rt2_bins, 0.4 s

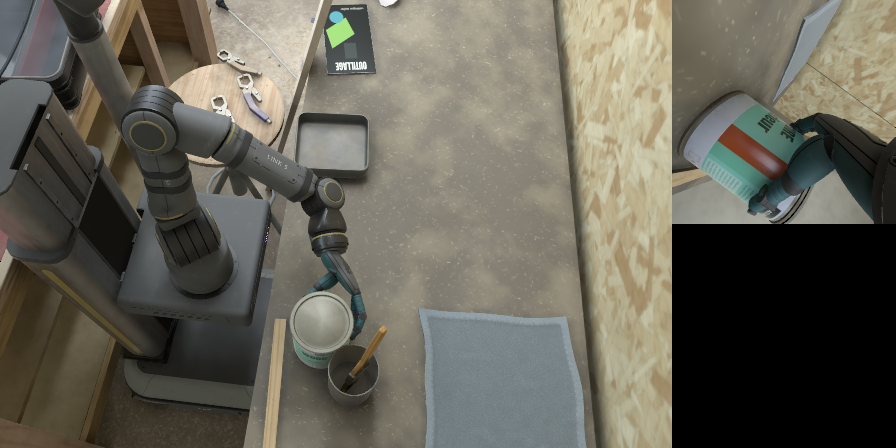R 343 -148 91, -36 -90 -24, 93 -37 0, 81, tips 13 -12 102, 18 92 103, 3 93 104. Camera 365 -435 1015, -2 46 -89, 99 11 3

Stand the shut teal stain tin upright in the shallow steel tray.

0 125 131 138 128 128 128 17 128 134 129 128 125 128 128 125 128
